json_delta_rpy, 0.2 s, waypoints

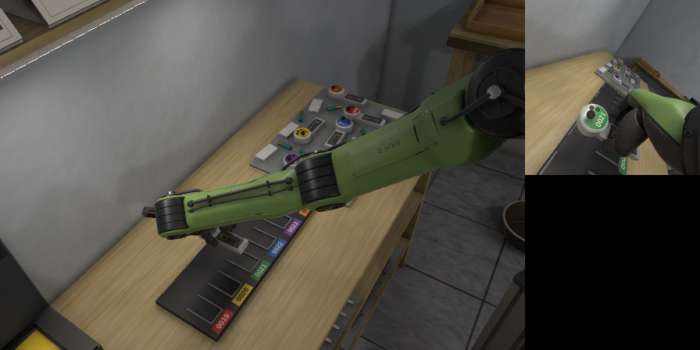R 357 -551 106, -8 -2 -100, -85 -51 8, 29, tips 15 24 124, 23 67 126, 6 68 125, -10 43 56. Base. Camera 517 93 918, -28 -66 -70, -90 44 -5

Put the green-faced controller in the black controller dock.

{"arm": {"position": {"x": -2.2, "y": 0.4, "z": -4.2}, "rotation": {"roll": -0.3, "pitch": 0.4, "yaw": 0.0}, "grip": 0.15, "thumb": {"thumb_x": 2.1, "thumb_y": 21.8, "thumb_z": -6.0}, "index": {"index_x": -0.8, "index_y": -12.4, "index_z": -4.0}, "middle": {"middle_x": 0.4, "middle_y": -10.3, "middle_z": -3.7}, "ring": {"ring_x": 0.0, "ring_y": 0.0, "ring_z": -0.1}}, "base": {"forward": 0.2, "left": 0.0, "turn_left": 0.0}}
